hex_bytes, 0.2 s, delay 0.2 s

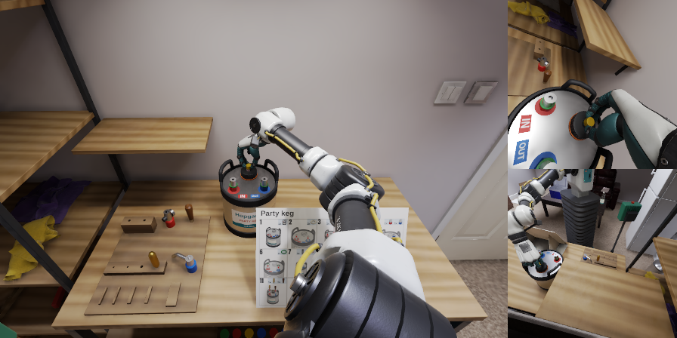R -17 534 700, 1 100 -1, -82 1 58, 12, tips 14 34 124, 24 62 125, 7 62 125, -10 42 56, -22 41 51. Base. Head -56 38. Camera 772, 0 62 78, 100 0 0

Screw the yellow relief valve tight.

8007F27FF7F3816BAFFFF8058138007FD7EC7FE800800800800800800800800800800800800800800
